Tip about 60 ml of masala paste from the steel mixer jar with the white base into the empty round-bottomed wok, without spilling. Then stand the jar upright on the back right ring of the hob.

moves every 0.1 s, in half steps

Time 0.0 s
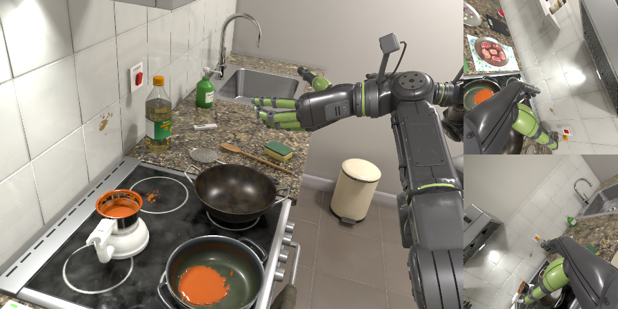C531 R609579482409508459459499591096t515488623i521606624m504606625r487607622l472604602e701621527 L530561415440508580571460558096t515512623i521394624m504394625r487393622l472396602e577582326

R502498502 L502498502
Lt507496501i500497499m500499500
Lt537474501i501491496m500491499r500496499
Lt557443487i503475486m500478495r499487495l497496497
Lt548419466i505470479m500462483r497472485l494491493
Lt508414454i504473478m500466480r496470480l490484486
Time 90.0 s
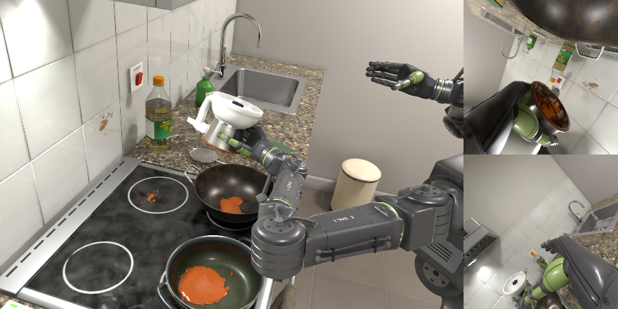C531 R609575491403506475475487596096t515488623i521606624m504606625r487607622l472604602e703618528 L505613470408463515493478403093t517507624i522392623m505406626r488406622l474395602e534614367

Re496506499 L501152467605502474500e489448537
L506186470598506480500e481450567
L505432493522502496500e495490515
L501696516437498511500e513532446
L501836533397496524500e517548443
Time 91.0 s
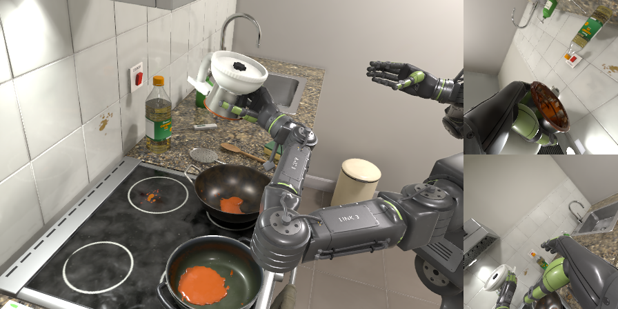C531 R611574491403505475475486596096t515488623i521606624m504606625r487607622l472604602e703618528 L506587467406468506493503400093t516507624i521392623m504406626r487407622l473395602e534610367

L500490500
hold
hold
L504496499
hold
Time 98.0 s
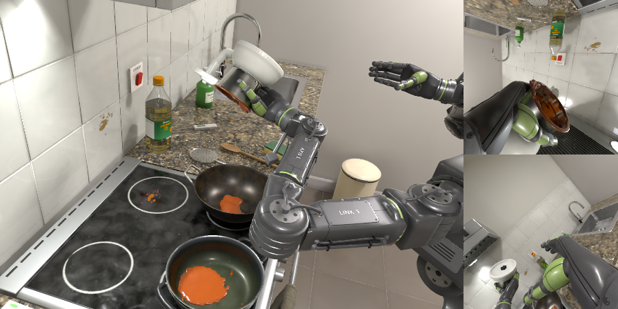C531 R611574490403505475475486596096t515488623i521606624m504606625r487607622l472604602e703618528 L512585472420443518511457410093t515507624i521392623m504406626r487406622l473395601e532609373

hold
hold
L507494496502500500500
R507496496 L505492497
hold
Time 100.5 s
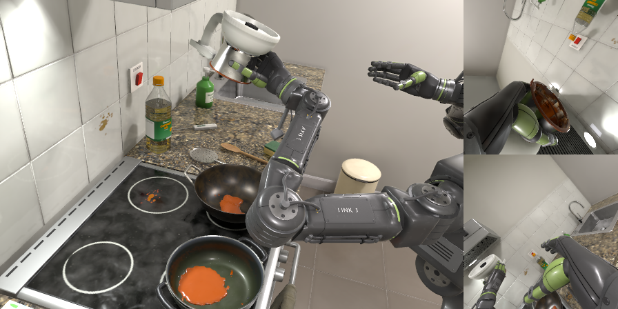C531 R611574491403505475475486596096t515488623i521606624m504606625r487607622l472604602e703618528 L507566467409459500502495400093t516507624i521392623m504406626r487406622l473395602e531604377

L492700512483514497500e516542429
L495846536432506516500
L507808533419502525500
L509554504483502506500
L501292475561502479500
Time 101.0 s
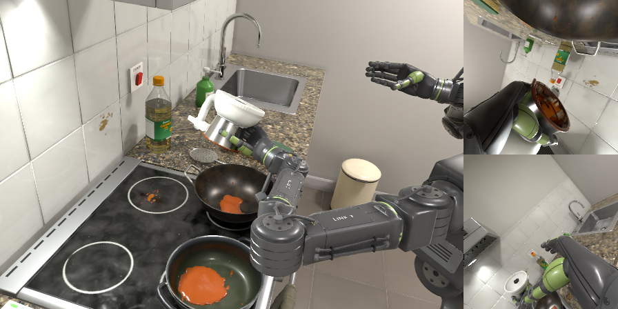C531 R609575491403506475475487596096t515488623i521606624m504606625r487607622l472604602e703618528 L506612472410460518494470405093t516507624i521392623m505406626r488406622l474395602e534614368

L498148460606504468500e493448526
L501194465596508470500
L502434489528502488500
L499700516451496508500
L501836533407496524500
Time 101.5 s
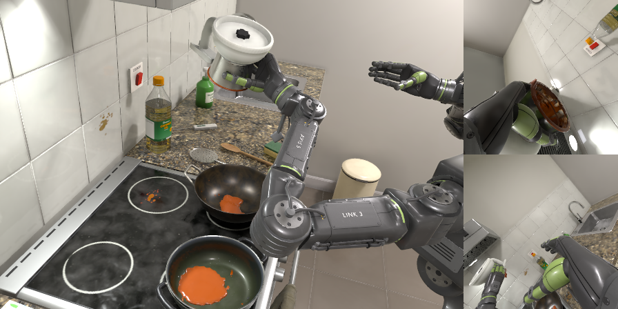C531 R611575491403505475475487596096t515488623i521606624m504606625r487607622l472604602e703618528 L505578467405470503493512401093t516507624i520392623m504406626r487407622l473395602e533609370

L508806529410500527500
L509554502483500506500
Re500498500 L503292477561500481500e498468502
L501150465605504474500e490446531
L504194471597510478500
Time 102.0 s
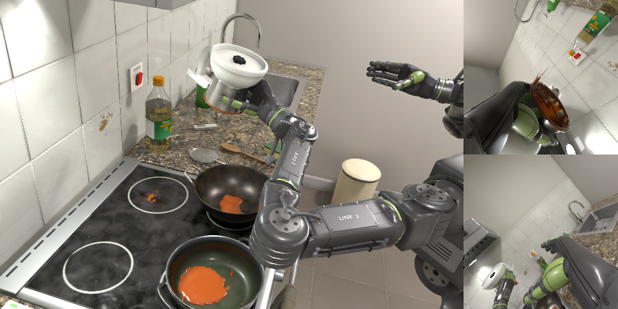C531 R611574491403506475475486596096t515488623i521606624m504606625r487607622l472604602e703618528 L505576467405469502492516402093t517507624i521392623m504406626r488407622l473395602e533608370

L500436492528506488500
L497704515449500500500
L496840529406498518500
L505804525410500527500
L509556502483500506500
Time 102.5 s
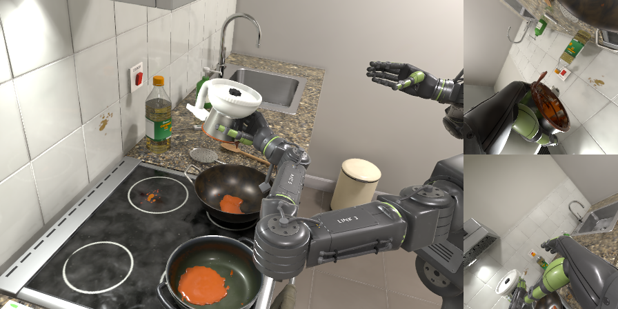C531 R610575491403506475475487596096t515488623i521606624m504606625r487607622l472604602e703618528 L505608469406469512491490401093t517507624i521392623m504406626r488407622l473395602e534614367

Re500498500 L504288479561500481500e499468504
L502148469603504476500e489448535
L507180474599508483500e480454572
L505432493522504496500e496492511
L499700515438496507500e513528446
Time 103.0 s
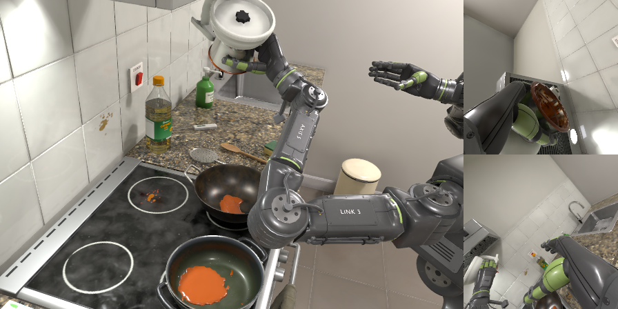C531 R612574491403505475475486596096t515488623i521606624m504606625r487607622l472604602e703618528 L505562465403475501490538408093t516507624i520392623m504406626r487407622l473395602e532606373

L498840529396494522500
L507806525406498528500
L509564502479500506500
L502288479561500481500
L502148469603504476500e489454535
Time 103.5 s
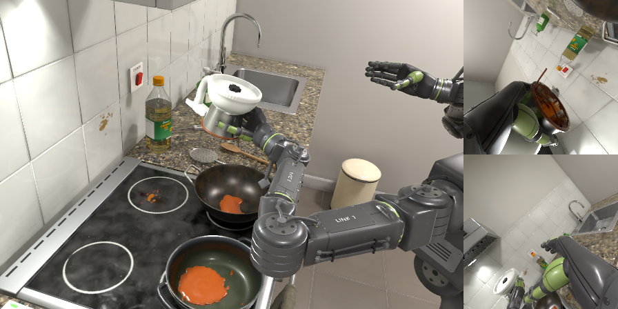C531 R610575491403506475475487596096t515488623i521606624m504606625r487607622l472604602e703618528 L504596468405470507491503400093t517507624i521392623m505406626r488407622l473395602e534612367

L507190476597508484500e480456570
L505428493522502497500e497486513
L501702514436496507500
L499836527396494522500
L507806525405498526500
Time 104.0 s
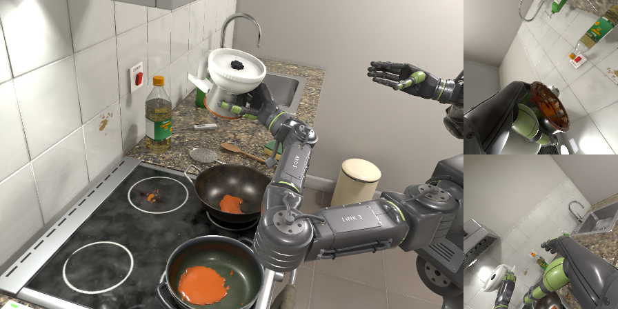C531 R610575491403506475475487596096t515488623i521606624m504606625r487607622l472604602e703618528 L505598468405470509491500400093t517507624i520392623m504406626r487407622l473395602e534612366

L507560503480500504500
L502312479556500482500
L505294474558500482500
L509416486525502491500
L502488498
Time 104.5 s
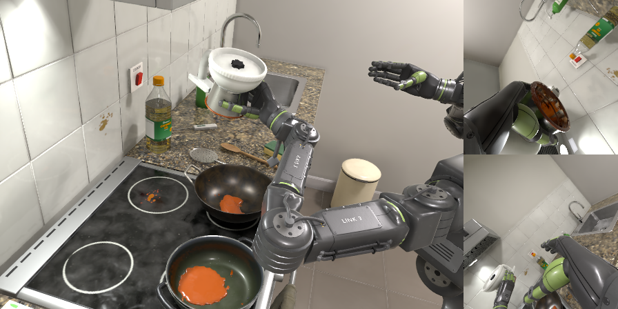C531 R611574490403505475475486596096t515488623i521606624m504606625r487607622l472604602e703618528 L506588466404474506491511401093t517507624i521392623m504406626r487407622l473395602e534611367

hold
hold
hold
hold
hold
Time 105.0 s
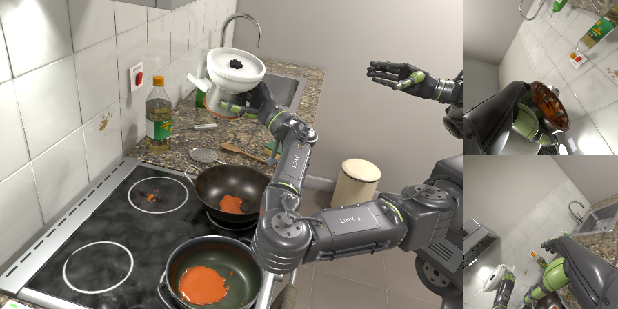C531 R610575491403506475475487596096t515488623i521606624m504606625r487607622l472604602e703618528 L504588466404474506491512401093t517507624i521392623m504406626r487407622l473395602e534611367

hold
hold
hold
hold
hold
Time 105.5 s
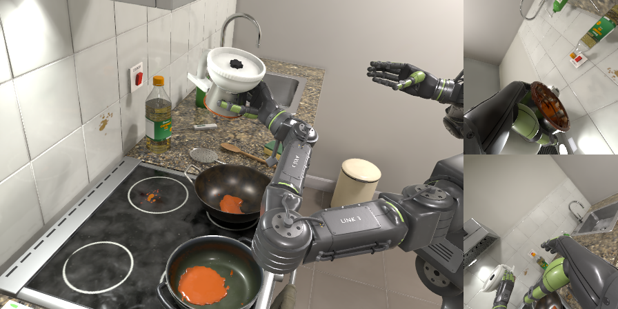C531 R610575491403506475475486596096t515488623i521606624m504606625r487607622l472604602e703618528 L505588466404474506491512401093t517507624i521392623m504406626r487407622l473395602e534611367

hold
hold
hold
hold
hold
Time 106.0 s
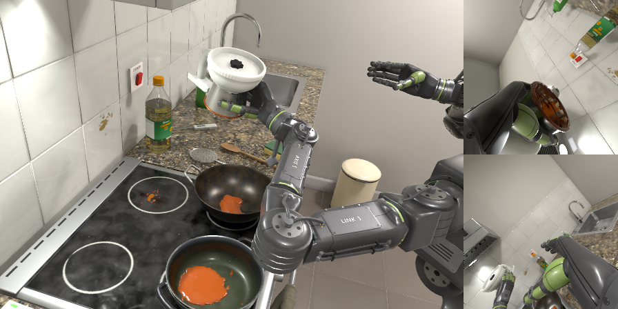C531 R611575491403506475475486596096t515488623i521606624m504606625r487607622l472604602e703618528 L505588466404474506491512401093t517507624i521392623m504406626r487407622l473395602e534611367

hold
hold
hold
L501350494546504496500e491476537
L500252488576506492500e481460567
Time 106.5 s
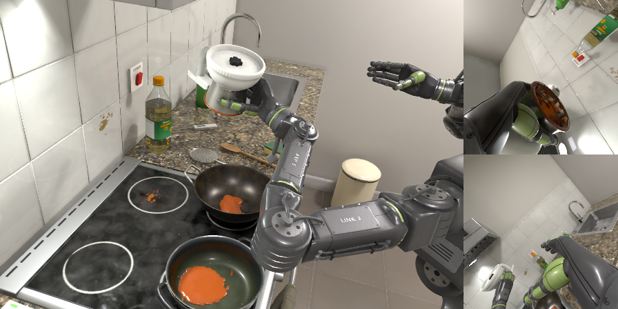C531 R610575491403506475475486596096t515488623i521606624m504606625r487607622l472604602e703618528 L504578466403474504490523403093t518507624i521392623m505406626r488407622l473395602e533609369

L507426492520502498500e496486511
L511698514436496507500e514528448
L505836525396494522500e518544447
L507800523408498527500
L505562503480500504500
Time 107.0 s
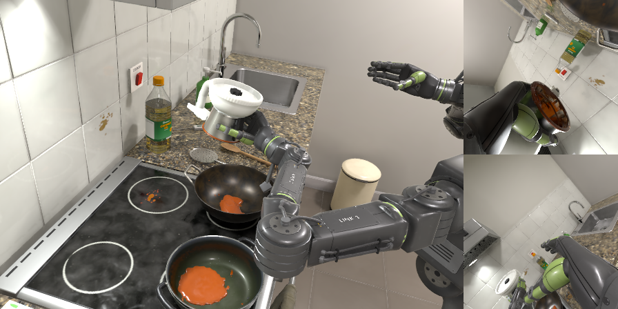C531 R610574490403506475475486596096t515488623i521606624m504606625r487607622l472604602e703618528 L505615469407468514491483402093t517507624i521392623m505406626r488407622l473395602e534613367

L498290482561500481500
L502146469598502480500
L511186473583504489500e482452569
L511424492511498504500e495484515
L506692517434492516500e512526450
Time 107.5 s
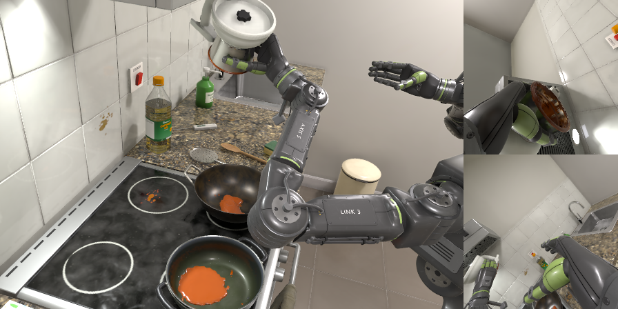C531 R611574490403505475475486596096t515488623i521606624m504606625r487607622l472604602e703618528 L505558465404473499491536407093t517507624i520392623m504406626r487407622l473395602e532606373

L501834533395494526500e516546448
L506802529406500528500
L507558503481500506500
L503290477561498481500
L501150465597502474500e491450535
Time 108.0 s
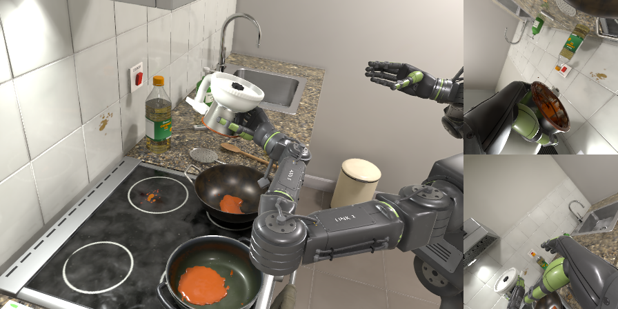C531 R610575491403506475475487596096t515488623i521606624m504606625r487607622l472604602e703618528 L504595469406466508494495400093t517507624i521392623m505406626r488406622l473395602e534611368

L506192472582508481500e484446562
L507428494511502502500
L504696522435496520500
L503834536396494532500
L510800531407498532500
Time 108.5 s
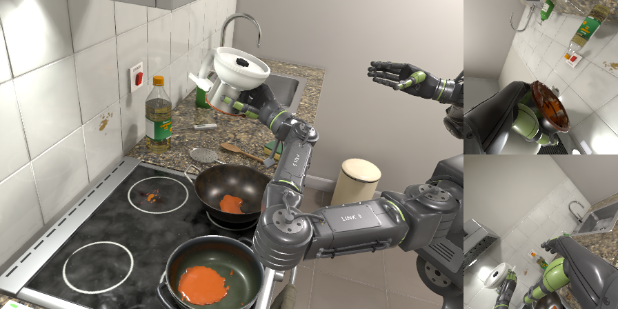C531 R610575491403506475475487596096t515488623i521606624m504606625r487607622l472604602e703618528 L506597470408462512494485401093t517507624i521392623m504406626r487407622l473395602e534612367

L509556502481500508500
Re500498500 L501290475558500482500e500468500
L502146463579496477500e489440537
L512186469551492489500e481438577
L516432501486486513500e491480537
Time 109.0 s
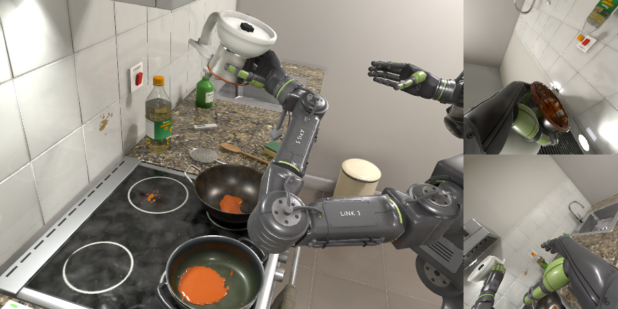C531 R611574490403505475475486596096t515488623i521606624m504606625r487607622l472604602e703618528 L506566466407464502496505400093t517507624i521392623m504406626r487407622l473395602e532604375

L517692531429484531500e502534481
L512832549400496539500e510560461
L512798540409510535500
L509554502483502508500
L501292467559490481500
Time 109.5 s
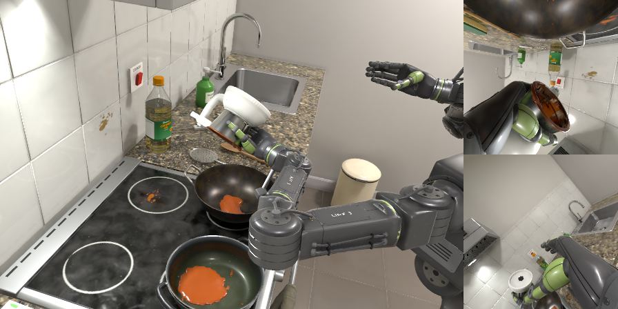C531 R609575491403506475475487596096t515488623i521606624m504606625r487607622l472604602e703618528 L509610474417449523505452412093t516507624i521392623m505405626r488406622l474394601e533613371

L501154457579490475500e492432540
L505196466550496483500
L513426501490500510500
L514690540432500535500
L513840561399504546500
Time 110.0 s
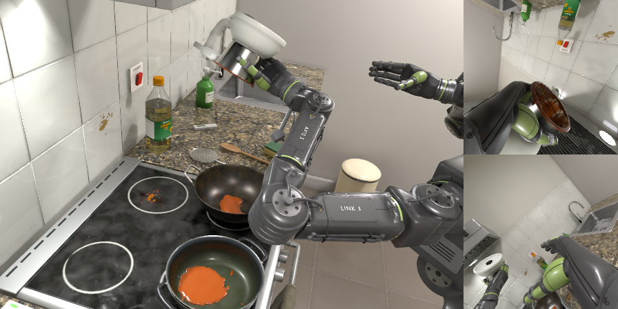C531 R611574491403505475475486596096t515488623i521606624m504606625r487607622l472604602e703618528 L511576471417445512510465407093t516507624i520392623m504406626r487407622l473395602e532607375

L517826552401510543500e502556489
L518700527438508525500e498524509
L516562507479504508500e499508506
hold
L505492497
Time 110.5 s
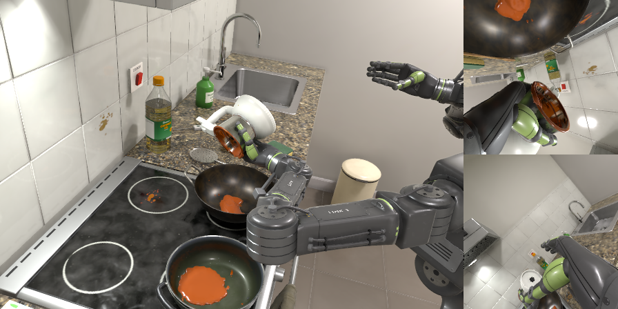C531 R610575491403506475475487596096t515488623i521606624m504606625r487607622l472604602e703618528 L514622479431443544517428433093t516507624i521392623m504406626r487406622l473394601e532615374

L500494498
hold
hold
hold
hold
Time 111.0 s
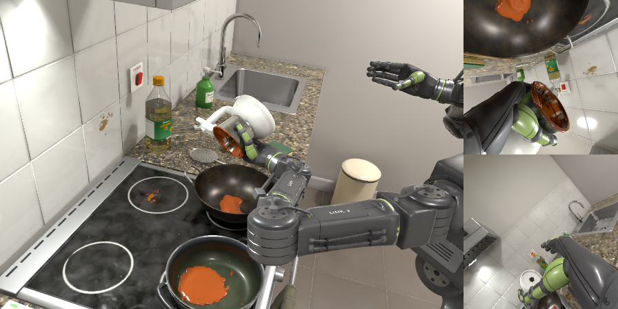C531 R610575491403506475475487596096t515488623i521606624m504606625r487607622l472604602e703618528 L513622479430443544516428433093t516507624i521392623m504406626r487406622l473394601e532615374

hold
hold
L502494500
hold
hold
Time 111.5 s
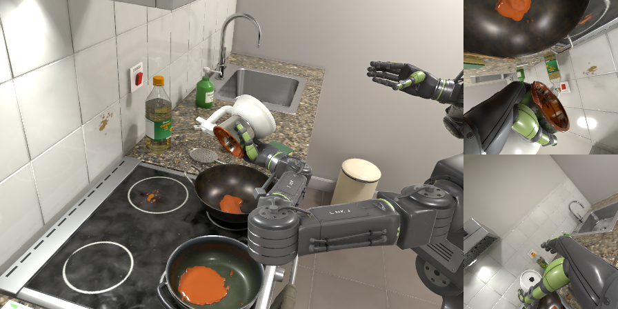C531 R610575491403506475475486596096t515488623i521606624m504606625r487607622l472604602e703618528 L514622479430443544516428433093t516507624i521392623m504406626r487406622l473394601e532615374

hold
hold
hold
hold
L493352477545494482500
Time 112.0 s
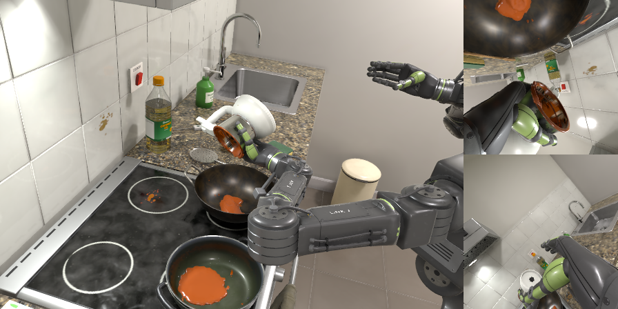C531 R610575491403506475475486596096t515488623i521606624m504606625r487607622l472604602e703618528 L514622479430443544516428432093t516507624i521392623m504406626r487406622l473394601e532615374

L485210456585490466500e503450493
L491144447586492472500e497430523
L504208460552494487500e492434551
L515436501490494512500e496484521
L520698549427496534500e501538484
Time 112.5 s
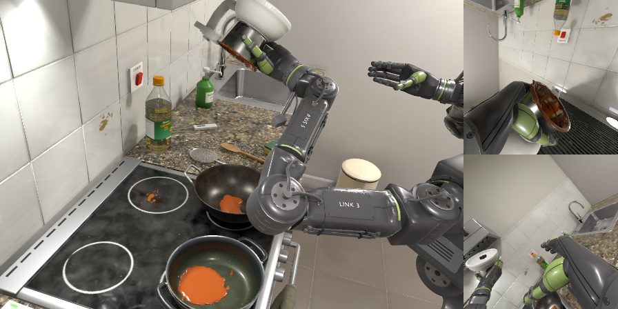C531 R611574490403505475475486596096t515488623i521606624m504606625r487607622l472604602e703618528 L512560470420441511515463408093t516507624i520392623m504406626r487407622l473395602e531603379

L520834565399502546500e500566480
L520798547412508541500e500556498
L509562506481504508500
L495292466560494475500
L494154444601494467500e498434519
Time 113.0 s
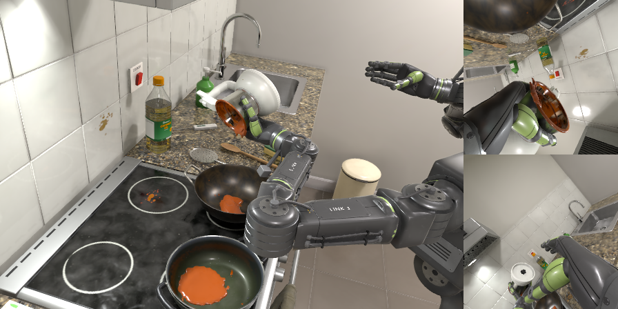C531 R610575491403506475474487596096t515488623i521606624m504606625r487607622l472604602e703618528 L513594478430437532523437426093t515506624i521392623m504405626r487406621l474394601e531610376

L501194447595500474500
L502436489521502494500
L501696536439500513500
L506834558398502531500
L516796546410508537500e499548494
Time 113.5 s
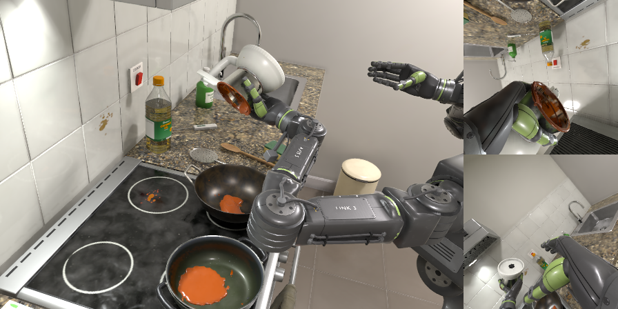C531 R611575491403505475475486596096t515488623i521606624m504606625r487607622l472604602e703618528 L514587477428437528521441422093t516507624i520392623m504406626r487406622l473395602e531611376

L511552504483504508500
L497290464560494473500
L487154439599494457500
L487196437595502458500e498434529
L490430473544506476500
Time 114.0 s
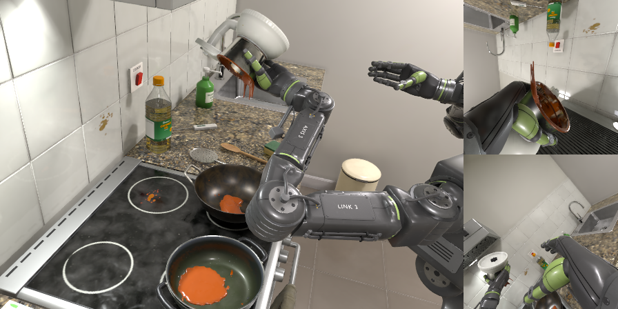C531 R611574490403505475475486596096t515488623i521606624m504606625r487607622l472604602e703618528 L512566472422439514516458411093t515507624i521392623m504405626r487406622l473394601e531602379

L496688521482508500500
L503830553429508521500
L513794544421510531500
Re500498500 L511560506483502506500e501506496
L499294465560494475500e500460500
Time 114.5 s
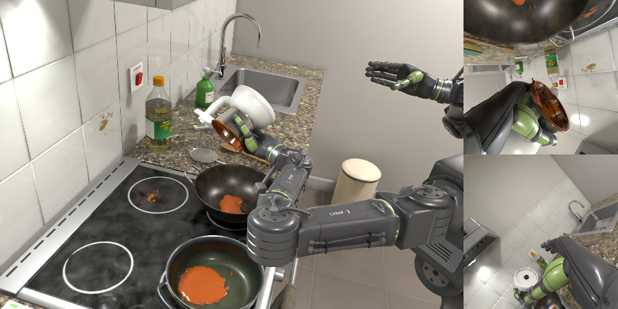C531 R609575491403506475475487596096t515488623i521606624m504606625r487607622l472604602e703618528 L512611477426442534514437423093t515506624i521392623m504405626r488406621l474394601e532613373

L490152443600494459500e495436526
L490192443595500454500e493436553
L491430477543502473500e497490513
L495694517482502500500e504550460
L499838545431508523500e511568445
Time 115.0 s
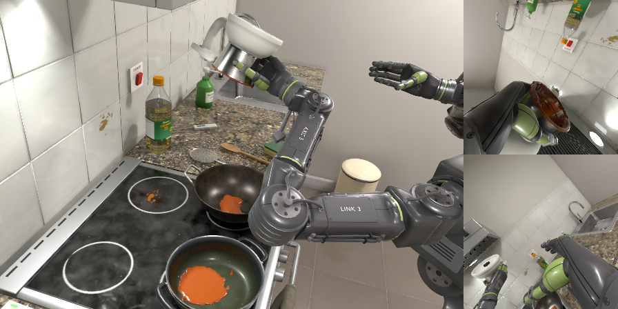C531 R612574490403505475475486596096t515488623i521606624m504606625r487607622l472604602e703618528 L509568468411454503506483402093t516507624i520392623m504406626r487407622l473395602e532608375

L510798539422514529500e507546476
L509554502485504505500
L501288467561492479500
L494154452598498461500
L491196457593512458500e491442547
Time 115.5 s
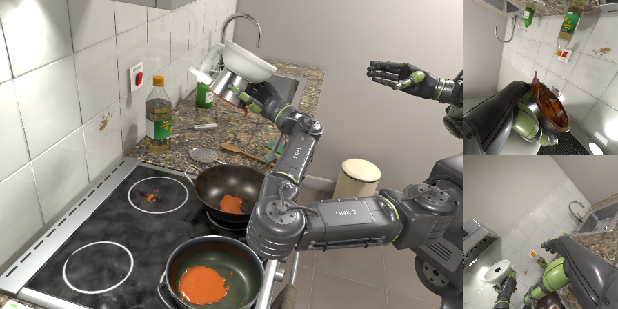C531 R611574491403505475475486596096t515488623i521606624m504606625r487607622l472604602e703618528 L508575469411455504503486401093t516507624i521392623m504406626r488406622l474395601e532608374

L490434482544516475500e501492487
L491702514483514497500e516542429
L495842536432506518500
L509810533419502525500
L511562504483502506500
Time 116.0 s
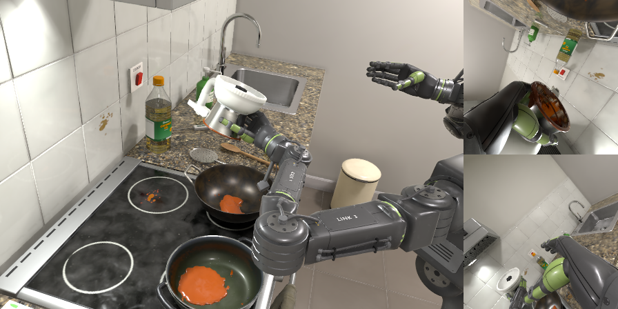C531 R610575491403506475475487596096t515488623i521606624m504606625r487607622l472604602e703618528 L506613471410459518495469405093t517507624i521392623m504406626r488406622l473395602e534614368

L501286475558500482500
Re500500500 L500146461577494480500e489444537
L512182469551492489500e481434577
L518426500488486513500e491476535
L517692531429484531500
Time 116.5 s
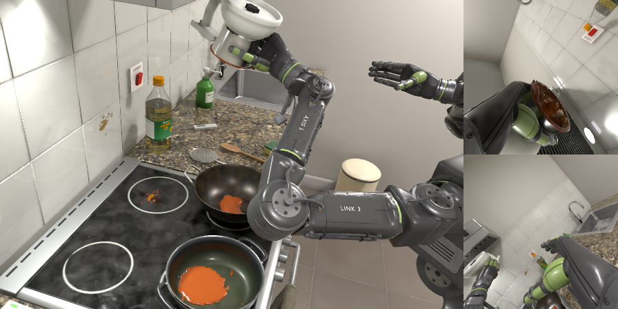C531 R611574490403505475475486596096t515488623i521606624m504606625r487607622l472604602e703618528 L507556465407463499498508400093t516507624i520392623m504406626r487407622l473395602e532604376

L510836549398496540500
L512796538409510535500
L509556502483504508500
Re500500500 L504316469556490482500e496468511
L505296466557490480500
